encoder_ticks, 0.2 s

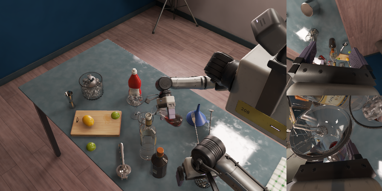R joints -43 7 53 123 88 -94 -19, 131 -406 167, 46 62 -63, -2 -70 -71, 61. L joints 87 14 -77 105 89 -96 143, 443 -42 431, 1 -11 -99, 80 -60 8, 94. Torso joints 504. Base. Camera 875 146 1277, -50 -49 -72, -70 72 0
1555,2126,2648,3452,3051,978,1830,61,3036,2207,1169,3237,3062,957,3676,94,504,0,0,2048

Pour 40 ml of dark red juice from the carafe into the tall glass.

1565,2165,2631,3417,3079,946,1904,52,3036,2207,1169,3237,3062,957,3676,94,504,0,0,2048
